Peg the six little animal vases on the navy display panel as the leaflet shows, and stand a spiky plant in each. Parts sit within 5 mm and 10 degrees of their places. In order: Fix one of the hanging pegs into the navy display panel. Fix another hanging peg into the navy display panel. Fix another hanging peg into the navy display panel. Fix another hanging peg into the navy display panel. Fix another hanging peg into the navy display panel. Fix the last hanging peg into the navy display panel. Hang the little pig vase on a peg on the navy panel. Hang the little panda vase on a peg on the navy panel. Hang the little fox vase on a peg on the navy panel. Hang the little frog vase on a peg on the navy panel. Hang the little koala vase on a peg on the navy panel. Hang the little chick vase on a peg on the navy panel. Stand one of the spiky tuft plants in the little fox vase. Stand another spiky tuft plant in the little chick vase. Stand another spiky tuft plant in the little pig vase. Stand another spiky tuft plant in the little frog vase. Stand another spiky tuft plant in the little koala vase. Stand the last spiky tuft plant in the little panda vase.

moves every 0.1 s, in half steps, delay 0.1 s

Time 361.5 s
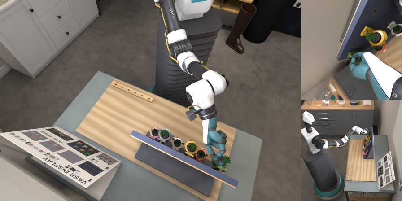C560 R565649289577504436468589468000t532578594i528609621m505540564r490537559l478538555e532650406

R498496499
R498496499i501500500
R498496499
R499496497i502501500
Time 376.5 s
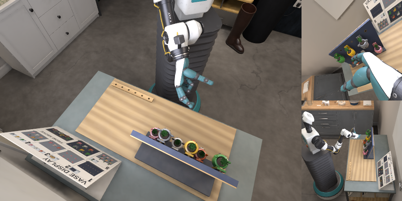C560 R541635338579533448440556443094t517495625i524605624m506601626r490539563l479538558e529670426

Rr500501501
Rr500501501l501501501
hold
Rr500501501
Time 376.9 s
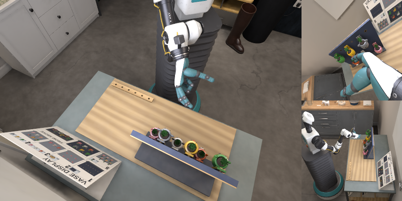C560 R541635338579533448440556443096t516488623i524605624m506607625r490540565l479539559e529670426

hold
hold
hold
hold
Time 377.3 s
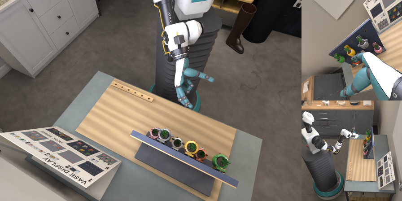C560 R541635338579533448440556443096t516488623i524605624m506607625r490540566l479539559e529670426

hold
hold
hold
hold
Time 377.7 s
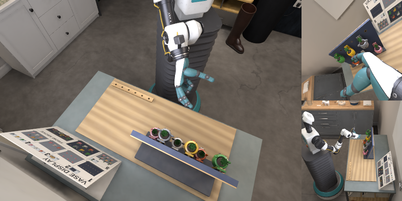C560 R541635338579533448440556443096t516488623i524605624m506607625r490540566l479539559e529670426

done
